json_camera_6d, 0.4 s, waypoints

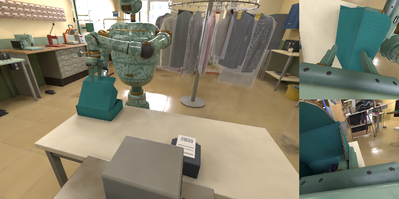R -419 -47 907, -26 48 -83, -96 -13 23, 3. L -318 -128 840, -6 94 35, 25 -32 91, 61. Base. Camera 1328, 2 -89 -45
{"right": {"position": [-0.419, -0.047, 0.907], "rotation": [-0.002, -0.865, -0.501, -0.964, -0.131, 0.230], "gripper": 0.003}, "left": {"position": [-0.318, -0.128, 0.840], "rotation": [-0.966, -0.145, 0.212, 0.249, -0.321, 0.914], "gripper": 0.061}, "base": [0.000, 0.000, 0.000]}

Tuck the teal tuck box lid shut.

{"right": {"position": [-0.420, -0.049, 0.906], "rotation": [-0.008, -0.864, -0.504, -0.964, -0.127, 0.233], "gripper": 0.004}, "left": {"position": [-0.317, -0.098, 0.855], "rotation": [-0.967, -0.141, 0.211, 0.243, -0.282, 0.928], "gripper": 0.061}, "base": [0.000, 0.000, 0.000]}
